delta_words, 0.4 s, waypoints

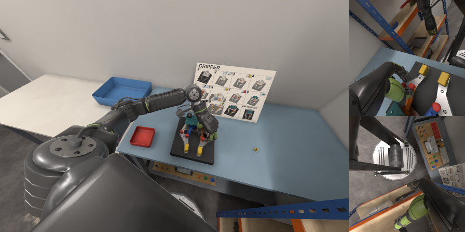R 201 669 -231, 18 76 -63, -23 65 72, 96, tips 15 -12 123, 21 106 124, 4 106 125, -13 107 122, -28 104 102. L 142 489 293, 0 100 -1, -72 1 69, 25, tips 15 -27 125, 24 -67 125, 6 -67 125, -10 -40 66, -21 -39 60. Base. Head 33 49. Camera 1425, 0 76 65, 100 0 0

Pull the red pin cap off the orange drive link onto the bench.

R right 0 L down 15 away 1 tipaway 0 close 3t500497500i500502500m500502500r500500500l500500500 B500500500 E500500
